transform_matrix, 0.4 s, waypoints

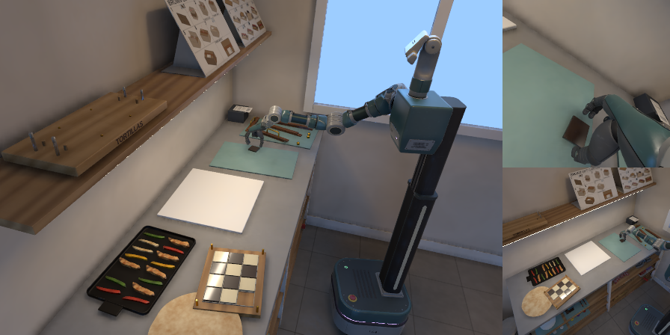R 715 -357 49, 0 1 -100, 91 -40 0, 62, tips 15 8 124, 24 85 125, 6 85 125, -10 40 66, -21 39 59. Base. Camera 652 1414 1009, 4 -84 -53, -100 -6 3
matrix: 0.404 0.915 0.001 0.715 0.915 -0.404 0.007 -0.357 0.007 -0.002 -1.000 0.049; gripper: 0.062; thumb: 0.015 0.008 0.124; index: 0.024 0.085 0.125; middle: 0.006 0.085 0.125; ring: -0.010 0.040 0.066; little: -0.021 0.039 0.059
base: 0.000 0.000 0.000

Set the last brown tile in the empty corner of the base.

matrix: 0.406 0.914 0.003 0.717 0.914 -0.406 0.006 -0.361 0.006 0.000 -1.000 0.044; thumb: 0.016 0.008 0.124
